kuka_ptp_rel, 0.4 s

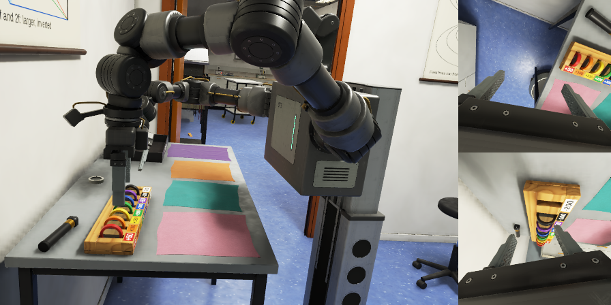R joints 90 44 -88 100 -51 12 51, 585 -147 118, 18 65 -74, -95 -7 -29, 72. L joints 129 32 -128 90 -75 33 141, 560 327 213, 0 0 -100, 0 -100 0, 110. Torso joints 688. Base. Camera 499 1008 464, -19 -95 -25, -98 18 9

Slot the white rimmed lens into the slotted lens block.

R: PTP_REL {A1 2.04, A2 1.41, A3 -1.82, A4 1.35, A5 0.18, A6 -5.26, A7 -12.70}
R: GRIP(72.6)
